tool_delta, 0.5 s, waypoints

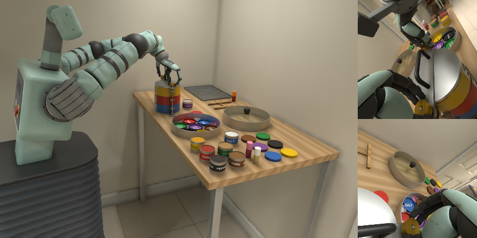R -18 334 1251, 0 100 0, 90 -1 -43, 24, tips 11 19 105, 20 56 105, 5 57 105. L -74 333 1397, 2 100 0, -82 2 57, 24, tips 13 -20 104, 20 -56 105, 5 -58 105. Base. Camera 503, 1 38 92, 100 -3 0

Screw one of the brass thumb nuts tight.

R499500501501501413510t501496499i500506500m500506500 L501499500500500414509t500504500i500495500m500495500 B500500500
